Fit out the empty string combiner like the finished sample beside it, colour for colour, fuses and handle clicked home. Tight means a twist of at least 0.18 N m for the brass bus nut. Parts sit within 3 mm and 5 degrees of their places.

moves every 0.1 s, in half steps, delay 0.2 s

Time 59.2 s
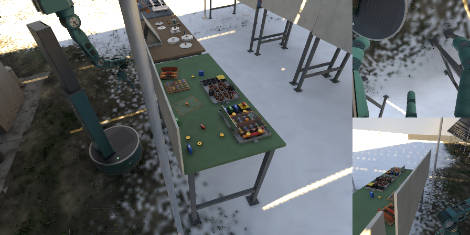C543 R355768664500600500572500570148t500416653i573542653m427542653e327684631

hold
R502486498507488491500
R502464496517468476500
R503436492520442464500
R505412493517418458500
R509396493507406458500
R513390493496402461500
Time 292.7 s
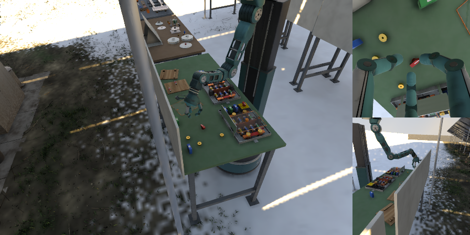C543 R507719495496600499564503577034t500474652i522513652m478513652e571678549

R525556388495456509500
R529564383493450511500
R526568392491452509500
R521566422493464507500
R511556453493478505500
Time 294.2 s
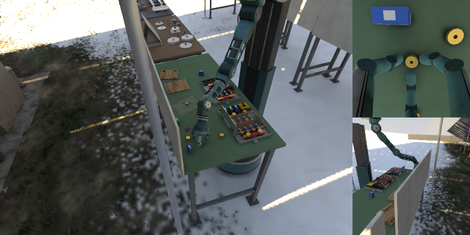C543 R515748461489599489520513597034t500474652i522513652m478513652e564666530

Ri500500501
Rm499500501
Rt500503500i499499500m501500501
Rt500505500i495497500m503498501
Rt500505500
Rt500505500i496497500m504498500
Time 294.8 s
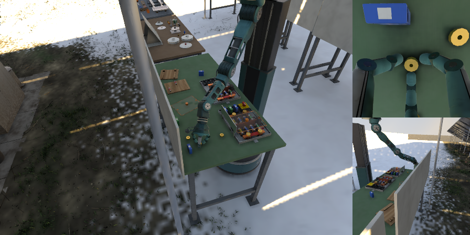C543 R515750461489599489520513597033t500475652i522513653m479512652e563664528

Rt500501500m501499500
Rt500505498i493496497m507496497
Rt500510495i487492493m512493494
Rt500513494i484491491m515491492
R500496498500498502500
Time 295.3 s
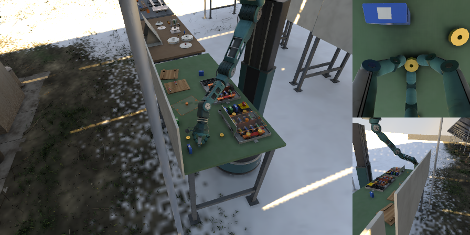C543 R515750461489599489520513597023t500480652i517510653m483510652e563664528

R500474498500492502500t500511495
R502448500500482500500t500506497i490494495m509495495
R505424509500462500500
R512414515500444500500t500507497i489493494m510494495
R520428522500448500500t500509496i487493493m512493494
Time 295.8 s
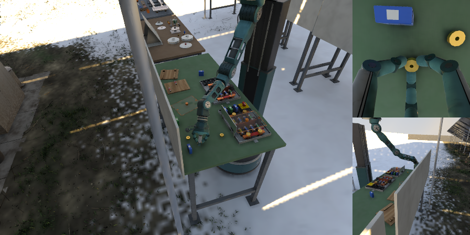C543 R515745460489599488514513598020t500482651i516509652m484509651e564667531

R523454525500464498500t500510495i486492492m513493493
R518478516500482498500t500511495i485491492m514492493
hold
hold
hold
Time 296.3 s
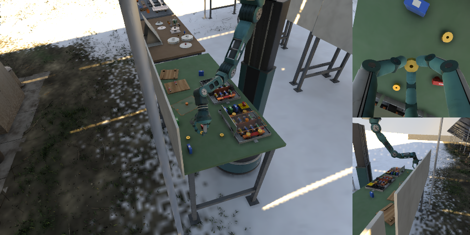C543 R520730465494599485479513597020t500482651i516509652m484509651e566672538

hold
hold
B498500499
B491500494
B481500487
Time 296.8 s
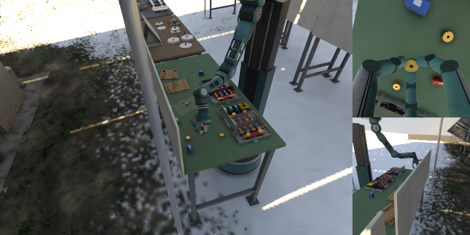C543 R520730465494599485479513597020t500482651i516509652m484509651e566671538

B470501479
R505494507 B460501471
B451502466
R503496506 B444502463
B438502459
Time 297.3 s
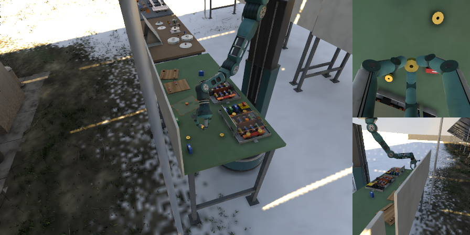C543 R523731479493599486485513598020t500482651i516509652m484509651e573671547

B433503457
Rt500508496i488493494m512493494 B430503454
Rt500506497i491494495m509495495 B428503454
B428503454
B430503454
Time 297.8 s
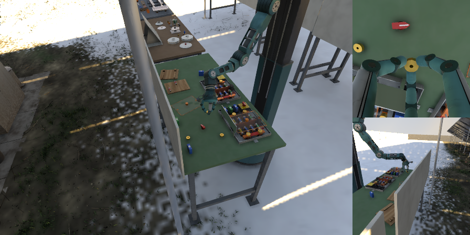C543 R536731514491599487500513599020t500482651i516509652m484509651e594671572

Ri490494495 B434503457
B438503461
B444502465
B452502471
B461502476
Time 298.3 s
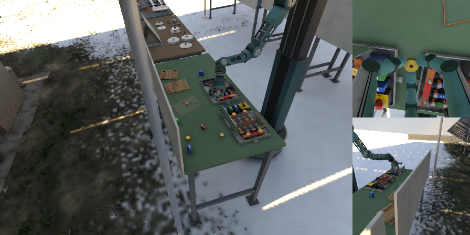C543 R555730548489599488516514598021t500481651i516509652m484509651e622671596

B470501481
R496502496 B480501489
B490501496
hold
hold
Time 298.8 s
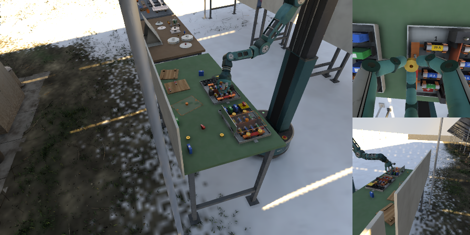C543 R566730562488599489523514596021t500481651i516509652m484509651e638672607

R496502500
hold
hold
hold
hold
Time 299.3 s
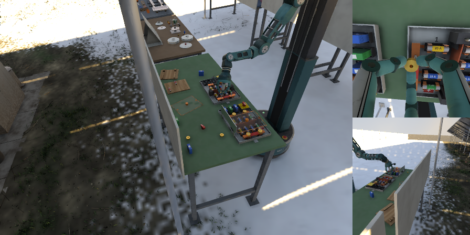C543 R566730561488599489523513596021t500481651i516509652m484509651e639671607

hold
R511504505500480500500 B500500500
R527504511500458500500
R537506514500438500500
R539506514500422498500t500508497i489492494m511494495
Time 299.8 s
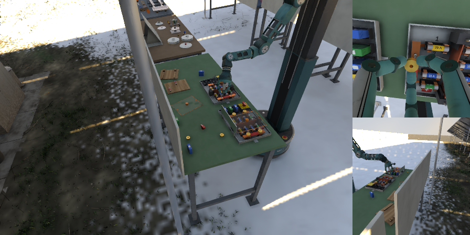C543 R567731562489599488514513598021t500481651i516509652m484509651e639671607

R537506514500412498500t500510496i487491493m512493494
R535506512500410498500t500511495i486490492m514492493
R535508512500412498500i486490492
R537506514500416498500i486490492
R535504512500432500500i486490492
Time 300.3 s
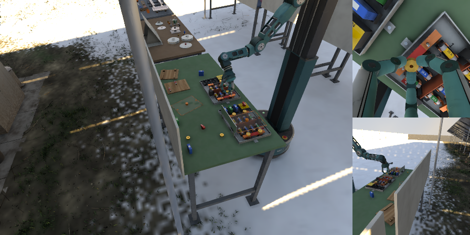C543 R577733565499599484446513583020t500482651i516509652m484509651e632667608

R529504509500450500500
R519504506502474498500t500508497i488492494m511493494
R506500503502490498500t500506497i491493495m509494495
Ri491493495
Rt500507497i491493495
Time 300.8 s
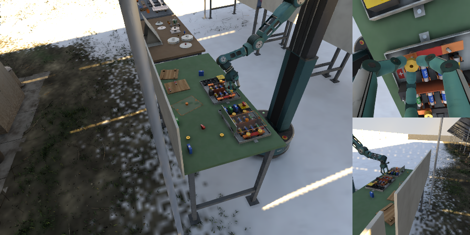C543 R585734568507599486415513551020t500482651i516509652m484509651e626661604

Ri491493495
Ri491493495
R502500500i491493495
R504506500506500505500i491493495
R504514500509500507500i491493495
R504516500i491493495
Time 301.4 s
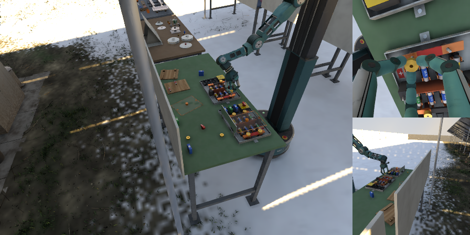C543 R584734568507599486415513550021t500482651i516509652m484509651e625660604

R500514500i491493495
R500516500i491493495
R500514500i491493495
R500508500i491493495
Ri491493495
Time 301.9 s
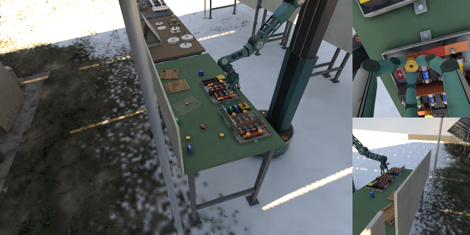C543 R585738568504599490414509551021t500482651i516509652m484509651e627661603

R500500500i491493495
Ri491493495
Ri491493495
R500502500i491493495
R500508500i491493495
R500514500500506500500i491492495
R500512500500536500500i491492495
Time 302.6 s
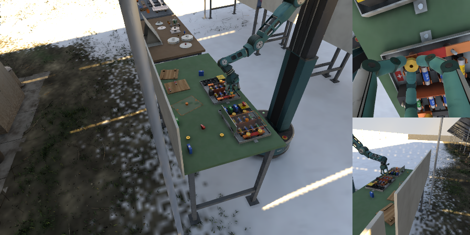C543 R585739568504599490414509551021t500482651i516509652m484509651e626660603

R500506500500566500500i491492495
R502500500500588500500i491493495
R502500502500600500500t500508497i490492495m511493495
R502500500500608500500t500510496i488491493m512492494
R502500500500610502500t500511495i486490492m513491493
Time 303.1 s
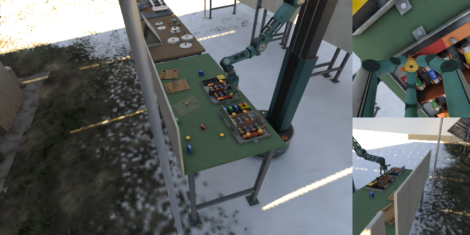C543 R585741568500599490441508580021t500481651i516509652m484509651e635669607

R502500500500610502500i486490492m513492493
R502502500500610502500i487490492m513491492
R502502500500606502500i487490492
R502500500500598502500i487490492m513492493
R502500500500584502500i487490492m513492493
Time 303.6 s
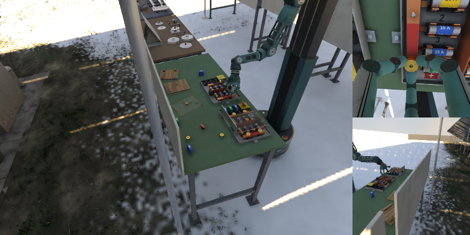C543 R585741568492600494532508594020t500482652i516509651m484509651e656681612

R500500500500552502500i487490492m512492493
R500500500500522500500i487490493m513492493
R500500500500504500500t500507497i492492496m508494496
Ri492492496m508494496
Ri492492495m508494496
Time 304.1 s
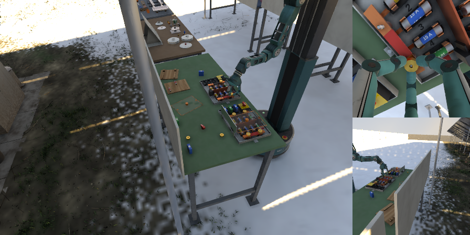C543 R585741568489599499579509560020t500482651i516509651m484509651e663682611

R500500502500498500500t500506498i494494497m506495497
R500496502500486498500t500502499i498498499m502498499
R500490502502466496500t500499500i501500500m499500500
R500490502502440496500i501501500
R500494500504418496500t500499500i502501500m498501500
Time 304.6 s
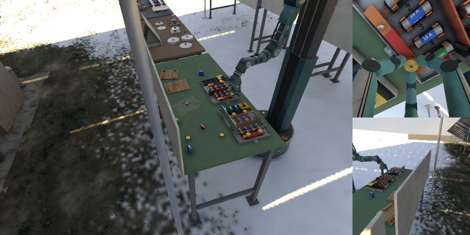C543 R585741568490599499577509563021t500481652i516509652m484509651e663682611

R498500500505402494500t500498500i503501500m498501500
R498500500507390495500t500495500i505503500m496502500
R496500500508382497500t500495500m496502500
R496500498508380499500
R498498498510380499500m497502501
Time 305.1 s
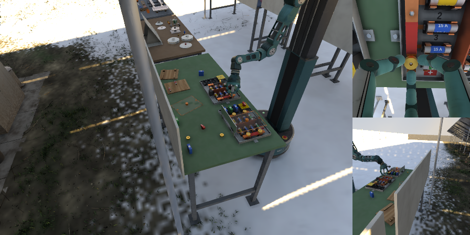C543 R585740568495600498515503599028t500477652i520511652m481511652e652679611

R500498500510380501500m498501501
R502498500510380503500
R502500500507380505500t500499500
R502500498506380505500
R502498500505380507500
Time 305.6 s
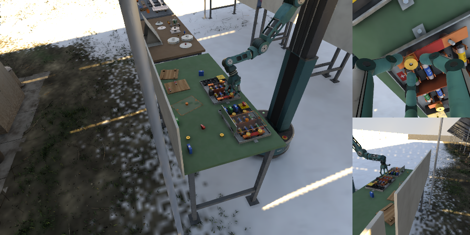C543 R585740568494600502420494560035t500474652i522513652m477513652e634667602

R500498500503380506500
R500500500502380502500
R500498500500382500500
R500500500500380500500
R500502500500380500500
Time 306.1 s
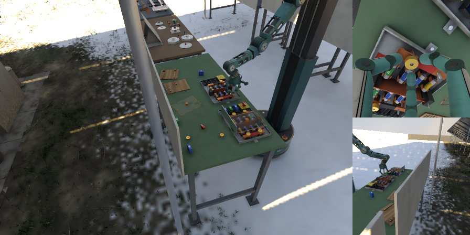C543 R585740568490599496410489458036t500473652i522513652m477513652e630660593

R498500500502380500500
R500500500502380500500
R500500500502380500500
R500502500500380500500
R500502500500380500500
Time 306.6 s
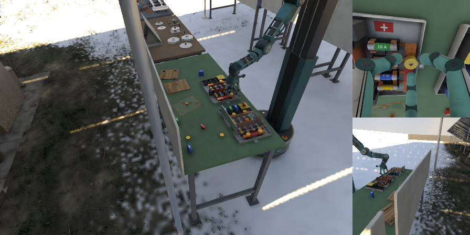C543 R585740568499599489493489401036t500473652i522513652m477513652e638666592

R500506500500380500500
R500508500500380500500
R500508502500406502500
R500504502500452502500
hold
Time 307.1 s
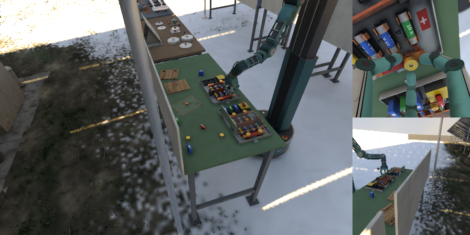C543 R585741568510599494584489447036t500473652i522513652m477513652e648674599

hold
R500500500t500502500i499499500m502499500
Rt500504500i497498500m504498500
Rm504498500
Rt500504500i497498500m504497500
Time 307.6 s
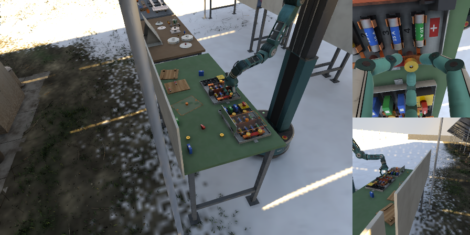C543 R585741568510599496594490466035t500474652i522513652m478513652e650676601

Rt500504500i497498500m504498500
Rt500504500i497498500
Rt500501500i499500500m502499499
Rt500503499i495497498m506496497
R500500500500508500500t500504498i494497497m508496496
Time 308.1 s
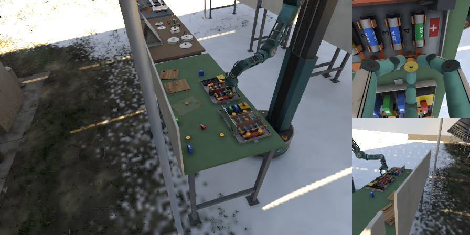C543 R585741568510599496593490466024t500480652i517510652m483510653e650676601

R500500500500548500500t500505497
R500500500500592500500t500506497i493496496m509495495
R500500500500618500500t500507497i492495496m510494495
R500498500500622500500t500508497i491494495m512493494
R500498500500622500500t500509496i489494494m513492493
R500498500500622500500t500510495i488493493m514492492
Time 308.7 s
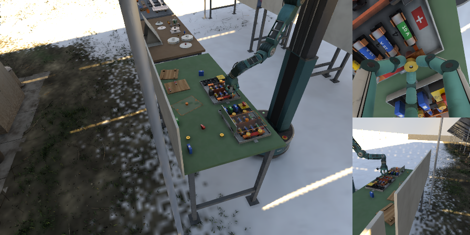C543 R585741568506599491562489422021t500481651i516509651m484509652e646672596

R500498500500624500500
R500498500500624500500
R500498500500622500500i488493494
R500498500500622500500
R500498500498622500500
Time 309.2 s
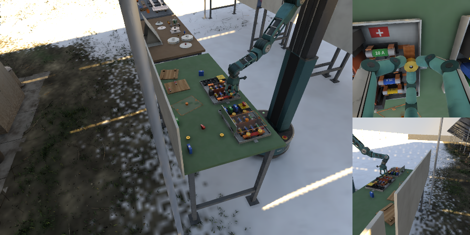C543 R585741568495599490459489410020t500481651i516509651m484509651e634662591

R500498500498624500500
R500498498498622500500
R498498498500622500500
R498498498498622500500
R498498498498624500500
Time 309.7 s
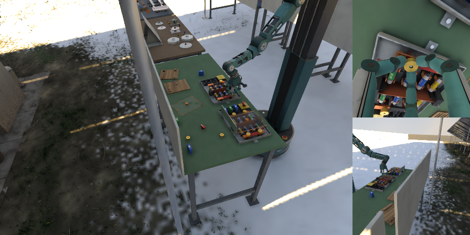C543 R585741568489599500401489495020t500481651i516509651m484509651e630661595

R498498500498622500500
R498498500500622500500
R498498500500622502500
R498498500500624502500
R498498500500622502500
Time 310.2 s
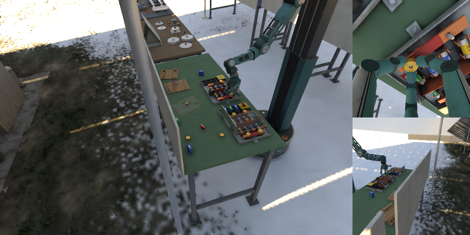C543 R585741568494599509441489580020t500481651i515509651m484509651e638670603

R498498500500622502500
R498498500500618502500i489492494m514491493
R498498500498610502500i489492494m514491493
R498498500498576502500i489492494m514491493
R498496500500534502500i488492493m514490492
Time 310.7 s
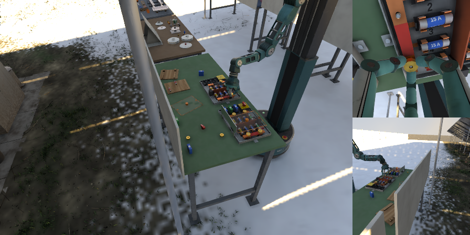C543 R585741568506599510553489584020t500481651i515509651m484509651e650677606

R498498498500508500500i488492493m514490492
R498498498i488492493m514490492
R498496500500498500500t500508496i490493494m512492493
R498492500500486500500t500503499i496497498m505496498
R498488498500470500500t500499500i501500500m499500500
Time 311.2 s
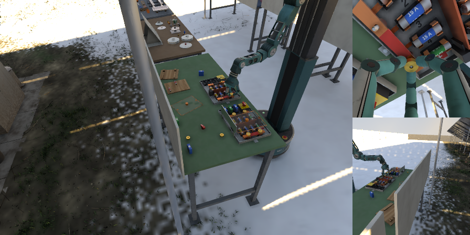C543 R585741568508600506579490561020t500482651i516509651m484509652e652678606

R500488498500438498500t500499500
R502494500502404498500t500498500i501501500m499500499
R504500500502386498500t500497500i502501500m499501499
R502502500500384498500t500496500i504502500m497502500
R500500498498384498500m497502500
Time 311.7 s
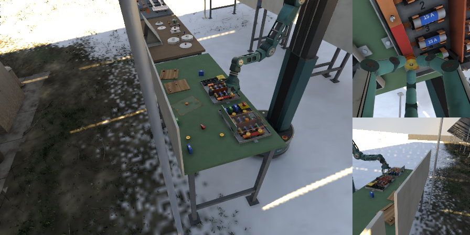C543 R584739568504599510548489587022t500480651i517510651m483510652e650677606

R502500500498384498500t500497501i504502501m496502501
R502500500500382500500t500497501
R500500500500384500500i503501501m498501500
R500498500500384500500t500498501
R500498500500384498500m499501500
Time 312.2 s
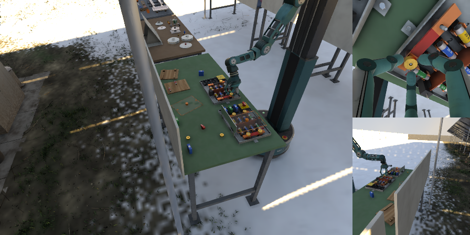C543 R585740568495599510458489590032t500476651i521512652m479512652e639671604

R502500500500384498500
R500500500500384500500
R502500500500382500500
R500498500502384500500
R500498500502384500500
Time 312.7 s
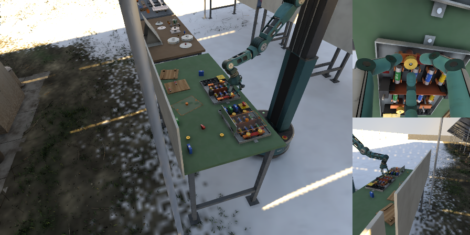C543 R585740568489599499401489499036t500473652i523513652m477513652e630662596

R500500500502384500500
R500500500500384500500
R500500502500384500500
R500500502502384500500
R500500500502384500500
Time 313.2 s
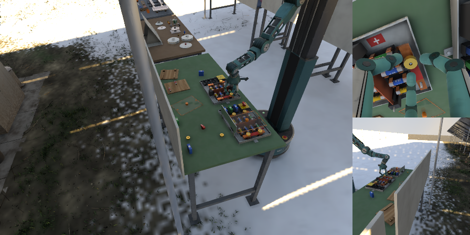C543 R585740568494599490451489414036t500473652i523513652m477513652e633662592

R500502500502384500500
R500504500500384500500
R500506500500384500500
R500508500500388500500
R500506500500422502500
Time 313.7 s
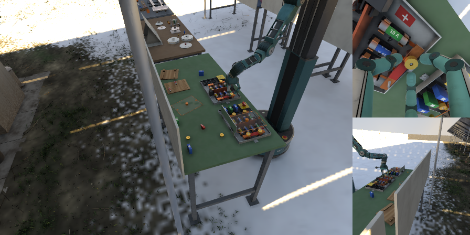C543 R585740568505599491550489414036t500473652i523513652m477513652e644671595

R500502500500466502500
hold
R500502500500500500500
hold
Rt500502500i499500500m501499500
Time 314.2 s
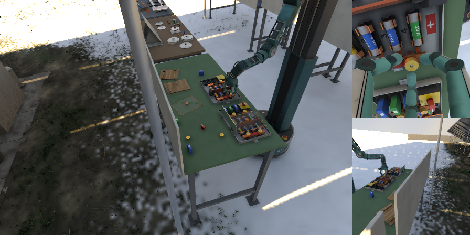C543 R585741568509599495588490454036t500473652i523513652m477513652e649675599

Rt500505500i496498500m504498500
Rt500505500
Rt500505500i496498500m504498500
Rt500504500i496498500m504498500
Rt500502499i498499499m502499499
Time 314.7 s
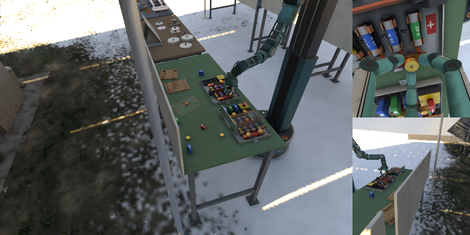C543 R585741568509599495588490454028t500478652i520511652m480511652e649675600

Rt500505498i493496497m507496497
Rt500507497i491495496m509495496
R500500500500504500500t500506498i492496497m507496497
R500500502500538500500t500507497i491495496m508495496
R502500502500582498500t500508497i490494495m510494495
R502500502500612498500
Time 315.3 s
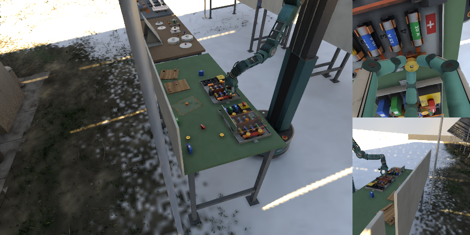C543 R585741568509599495587490451021t500482652i517510652m483510652e649675599

R502500500500620500500t500509496i489493494m511493494
R502500500500620500500t500510495i487493493m513493493
R502500500500620500500t500511495i486492493m514492493
R502500500500620500500
R500500498500618498500i486492492m514492492
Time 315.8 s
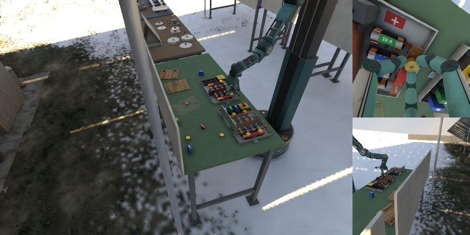C543 R585741568500599489506489401020t500482652i516509651m484509651e640668593

R500498498500618498500
R500498498500620500500
R500500498500620500500
R498498498500620500500
R498498498500620500500
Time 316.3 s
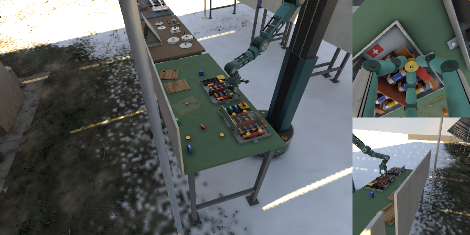C543 R585741568491599495416489447020t500482652i516509651m484509651e630659592

R498500498500620500500
R498500500498620502500
R498498500500620502500
R498498500500620500500
R496500500500620500500
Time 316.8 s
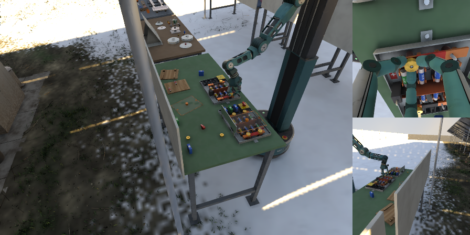C543 R585741568491599505413489548020t500482652i516509651m484509651e632664599

R498500502500618502500
R498498502500618502500
R498498502500620502500
R498500502500620502500
R498500502502618502500
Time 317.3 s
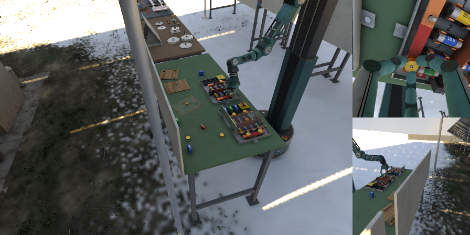C543 R585741568501599511500489599020t500482652i516509651m484509651e643674605

R500498504502614500500
R498498502500582500500
R500498502500538502500
R500498502
hold
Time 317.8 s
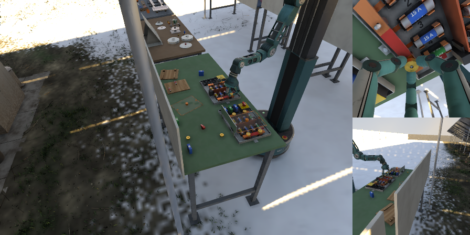C543 R585742568509599506578489562020t500482652i516509651m484509651e651678606

Rt500510495i488493494m513492494
R500494500500488498500t500505498i494497498m506496498
R500488500500472498500t500499500i501500500m500500499
R502488502500440498500t500499500m499500500
R502494502500406500500t500498500i501501500m499501500
R504500500500384500500t500498500i502501500m498501500
